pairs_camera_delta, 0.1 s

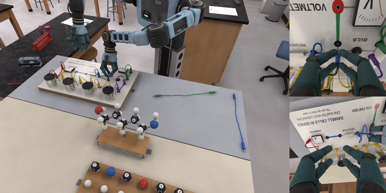R -371 -280 1041, -10 84 53, 91 30 -29, 24, tips 19 -20 131, 19 20 131, -19 20 131, -19 -20 131. L -215 -136 1090, -11 89 45, 96 22 -20, 1, tips 19 9 130, 19 -8 130, -19 -10 130, -19 10 129. Base. Camera 1585, 2 -71 -70

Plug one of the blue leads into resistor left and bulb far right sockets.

R: position x=+3 y=-7 z=+11 rotation rx=+8.1 ry=+13.8 rz=+6.8 grip=+1 thumb thumb_x=+0 thumb_y=+0 thumb_z=+0 index index_x=+0 index_y=+0 index_z=+0 middle middle_x=+0 middle_y=+0 middle_z=+0 ring ring_x=+0 ring_y=+0 ring_z=+0 | L: position x=+0 y=-1 z=-2 rotation rx=+0.6 ry=+0.2 rz=-0.1 grip=+19 thumb thumb_x=+0 thumb_y=+9 thumb_z=+1 index index_x=+0 index_y=-10 index_z=+1 middle middle_x=+0 middle_y=-10 middle_z=+1 ring ring_x=+0 ring_y=+11 ring_z=+2 | base forward=+0 left=+0 turn_left=+0.0
